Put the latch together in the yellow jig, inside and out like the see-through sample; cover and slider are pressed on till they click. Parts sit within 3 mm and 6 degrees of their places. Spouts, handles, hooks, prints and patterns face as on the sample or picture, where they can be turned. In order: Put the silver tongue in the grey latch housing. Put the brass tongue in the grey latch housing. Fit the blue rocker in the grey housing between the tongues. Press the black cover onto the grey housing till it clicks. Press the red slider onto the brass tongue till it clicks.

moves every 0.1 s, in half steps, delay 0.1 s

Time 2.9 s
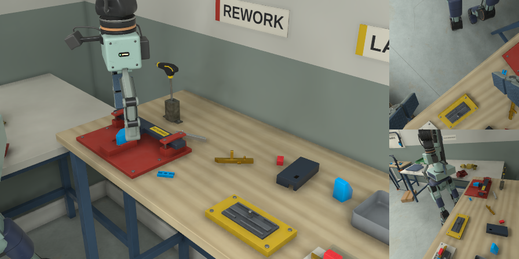C527 R468596451499600500472500596138e389499481

hold
B504498500
B514492500
B527483500
B538476500
B546471499
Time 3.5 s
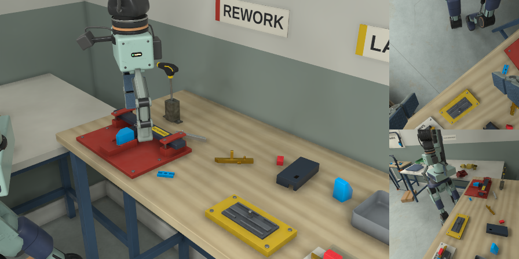C527 R476596449500600499472500596138e395499479

B549470499
B546471500
B541475500
B531481500
B519488500
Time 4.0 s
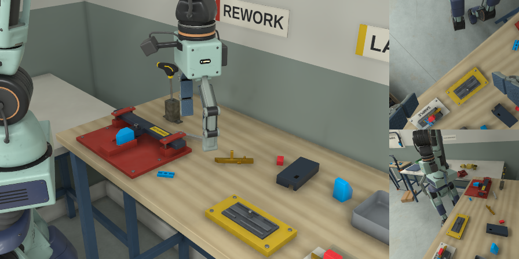C527 R504596441499600500473500596138e424499471

hold
hold
hold
hold
hold
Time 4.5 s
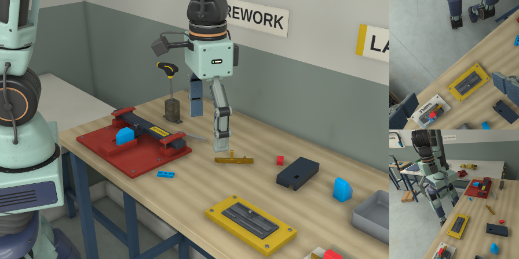C527 R507596440499600500473500596138e429499469

hold
R498502510500496500496
R498508522500488500483
R498514544500476500500
R496522564500464500470
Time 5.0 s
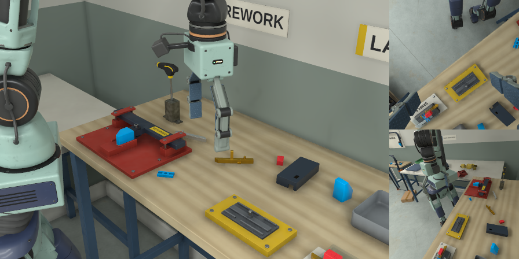C527 R507597443499600500467500594127e428499469

R494528586500452500500
R494532601500444500469
R494534609500440500500
R495536607500440500466
R495536607502440500500
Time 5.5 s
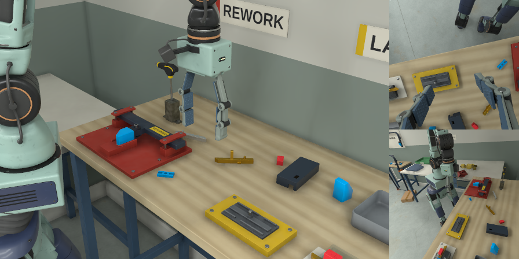C527 R506605469499600499426500567078e426498472

R492536610502440500472
R492534610502440498500
R492536608502440498479
R494536609502440500500
R495534607500440500500
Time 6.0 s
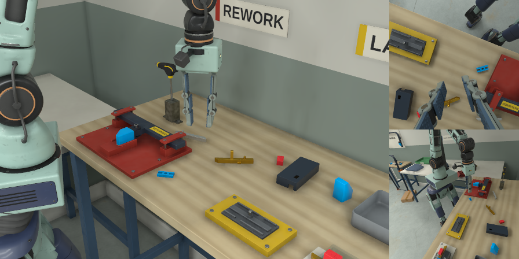C527 R504615498500600499401500516036e430500478

R494534609500440500500
R494536611502440498500
R494536611502440498500
R492536608502440500500
R494534609502440500500
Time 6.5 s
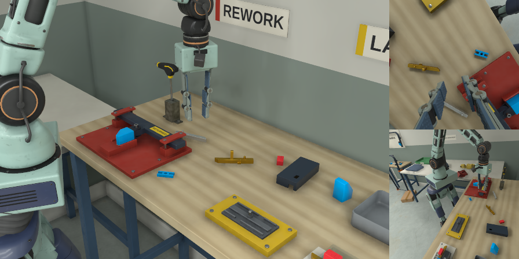C527 R502625528500600499409500459036e439504489

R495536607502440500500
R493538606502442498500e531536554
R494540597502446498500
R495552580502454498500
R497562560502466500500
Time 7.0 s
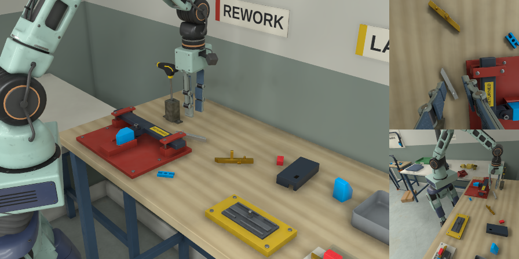C527 R500635556500600499443499418036e449514503

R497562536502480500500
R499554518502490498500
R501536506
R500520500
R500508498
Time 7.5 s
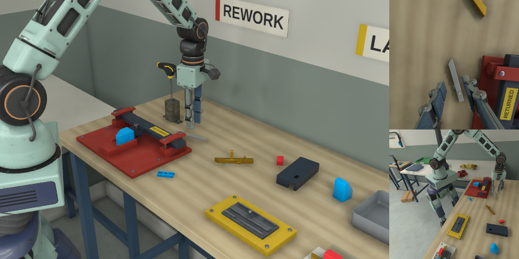C527 R500649563500600500454500411036e456523511

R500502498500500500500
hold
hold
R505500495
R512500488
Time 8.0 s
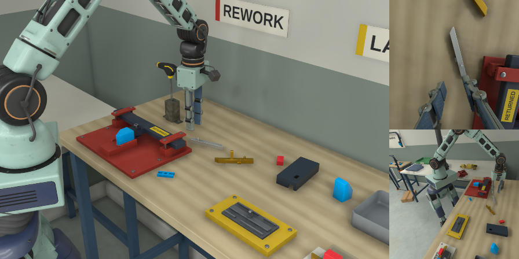C527 R500650563500600500455500411036e456523511

R523500476
R530498469
R533498463
R530500467
R523500476
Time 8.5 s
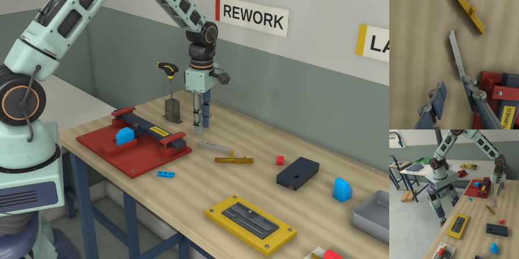C527 R507650555500600500454500411036e459523507

R512500488
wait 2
R500500500
hold
R500500498
R505500495
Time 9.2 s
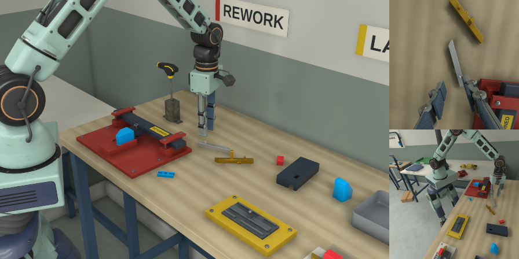C527 R509650553500600500454500411036e461523505

R510500492
R517500483
R523500476
R527500473
R525500474
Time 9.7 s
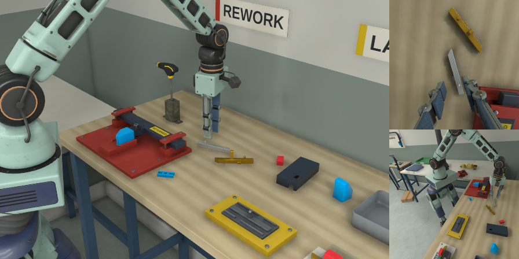C527 R513650549500600500454500411036e462523504

R518500481
R510500490
hold
hold
hold
hold
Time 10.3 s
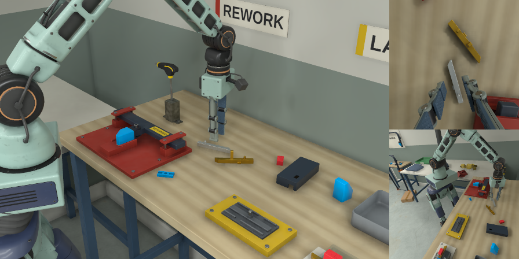C527 R517650545500600500454500411036e464524501

hold
hold
R498500500
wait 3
R500508500
R502516500
R502526500
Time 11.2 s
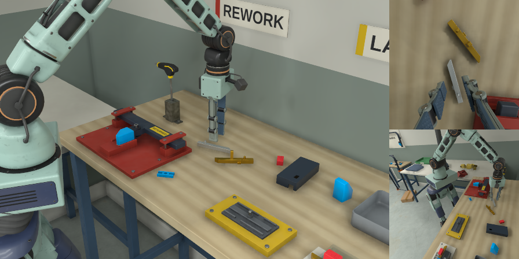C527 R517650545500600500454500411036e464524501

R500530500
R498528500
R500524500
R500516500
R500508500
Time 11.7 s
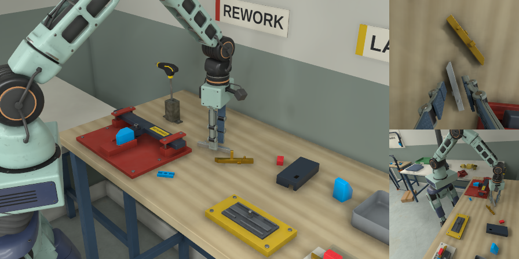C527 R517657545499600500454500411036e467528503

hold
hold
R500500500498500500464
hold
hold
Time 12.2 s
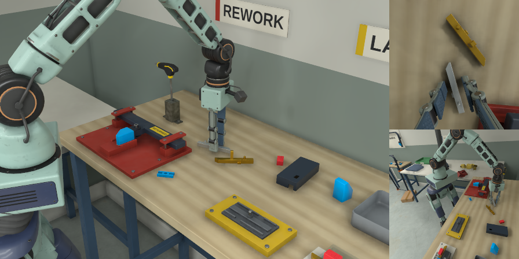C527 R517658545500600499455499411029e467528504

hold
hold
hold
hold
hold
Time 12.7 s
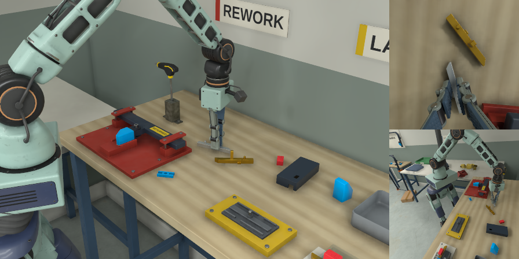C527 R517658545500600499454499411011e467528504

R500486500
R500468498e485482495
R502440490e474466485
R506418479502502500500
R513412454500506500500
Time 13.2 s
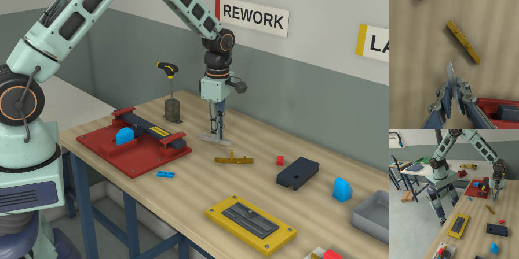C527 R517649544500600500454500411011e464524502

R519422428500508500500
R525448407500510500500
R528474393500512502500
R529492387500514502500
R532498382498514500500
